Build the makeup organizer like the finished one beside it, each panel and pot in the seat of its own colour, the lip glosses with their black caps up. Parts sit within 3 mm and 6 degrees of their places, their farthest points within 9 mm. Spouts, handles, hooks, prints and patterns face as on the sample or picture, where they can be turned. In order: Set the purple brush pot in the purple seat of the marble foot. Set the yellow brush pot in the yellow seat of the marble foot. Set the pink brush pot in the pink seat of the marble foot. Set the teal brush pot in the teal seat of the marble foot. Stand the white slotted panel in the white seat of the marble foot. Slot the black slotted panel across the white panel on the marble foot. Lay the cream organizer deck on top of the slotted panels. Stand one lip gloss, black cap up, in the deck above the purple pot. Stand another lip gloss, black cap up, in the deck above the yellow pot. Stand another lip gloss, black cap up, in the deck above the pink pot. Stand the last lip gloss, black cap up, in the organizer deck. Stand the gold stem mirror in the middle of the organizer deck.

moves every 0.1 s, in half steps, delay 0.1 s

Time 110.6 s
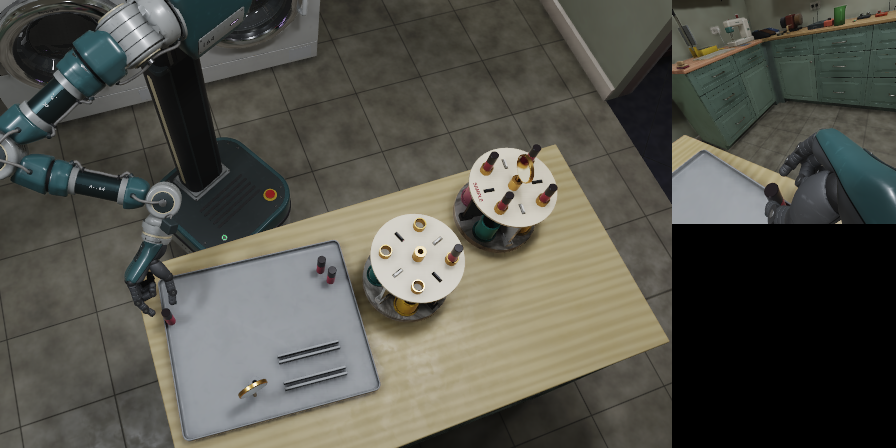C565 R429818347540568438416500446018t515524624i515570626m507544574r490540566l479539560e355765405

R508526493e508548523
R507522495500500500500t500502500i500497500e508538518
R505516496t500505500i500495500e505530516
R503510499i500495500e503522515
Rt500504500i500494500e501512510
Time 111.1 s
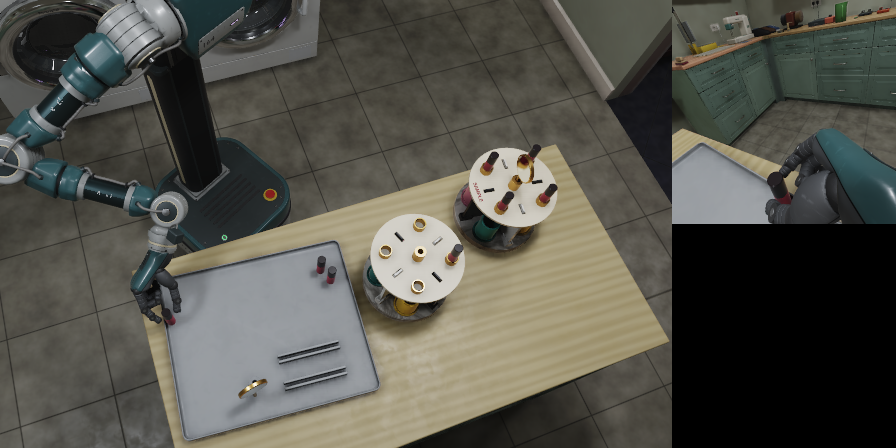C565 R430823345540568438416500446012t515528624i515566626m507544574r490540566l479539560e356775410

Rt499504500i500494500
Ri500494500
Rt500504500i501494500
Rt500502500i500496499
Rt501507498i501492497m500500498r500501498l500500499
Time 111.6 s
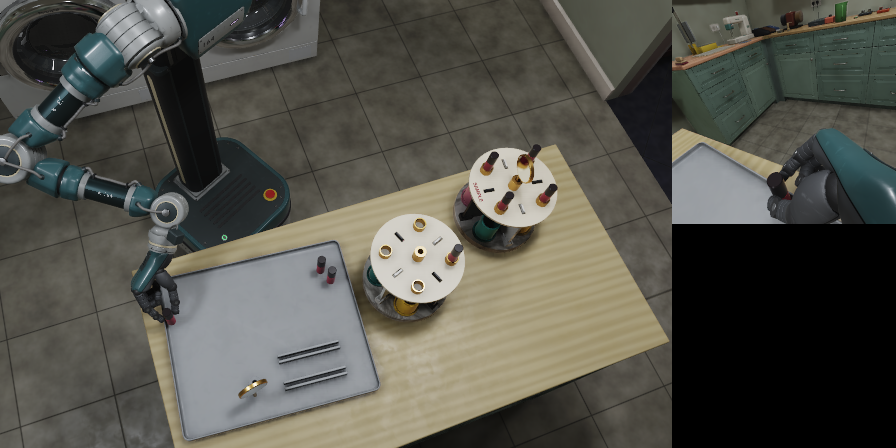C565 R430823345540568438416500446007t515530625i516561626m507544574r490540566l479539560e356776411

Rt501513496i502487495m500500497r500500497l501500497
Rt501515495i502487495
Rt501516495i502486495m500500497r500500497
R502494501m500500497r500500497l501500497e500504504
R501486503m500500497e497508510
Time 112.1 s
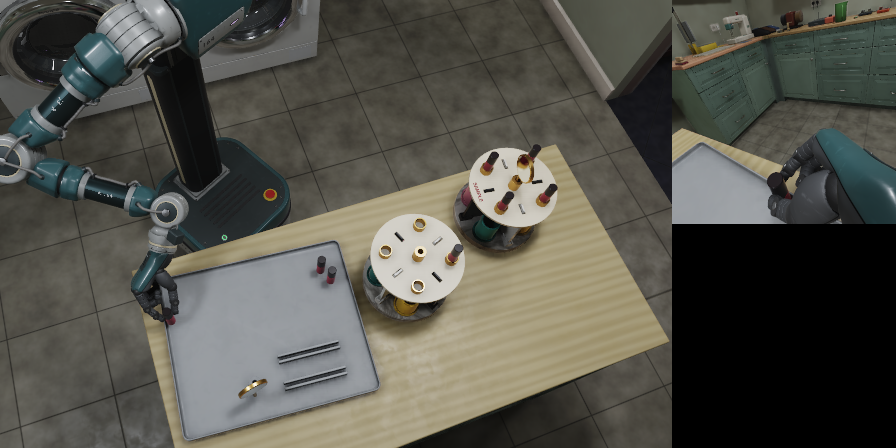C565 R430823345540568439416500446005t515531624i516560625m507544570r490540562l479539556e356776411

R501472503t502514496m500500497r500500497e496512516
R500462504m500500497r500500497l500500498e496516520
R509452505500498500500e502518517
R519450506m500500497r500501498l500501498
R543448505500494500500
